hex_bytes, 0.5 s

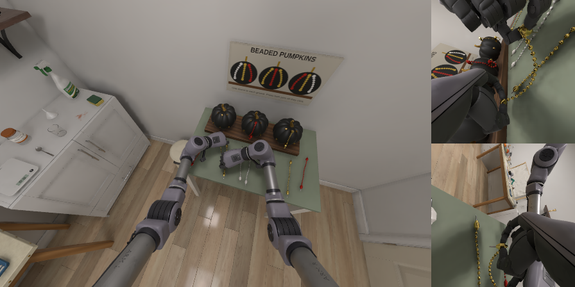R 43 712 306, -41 81 42, -83 -13 -55, 1, tips 14 34 108, 22 56 109, 5 45 63, -12 44 55, -28 41 50. L 30 735 438, 11 82 55, -97 20 -11, 1, tips 15 -35 107, 22 -58 108, 5 -44 63, -12 -43 56, -28 -40 51. Base. Head 0 60. Camera 1592, 0 87 50, 100 0 0

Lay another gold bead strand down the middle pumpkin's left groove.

78C74C71A82861A424FFF8008008008008008008008008008008008008008008007A26D5678836AC36EEFFF800800800800800800800800800800800800800800800800800800800800
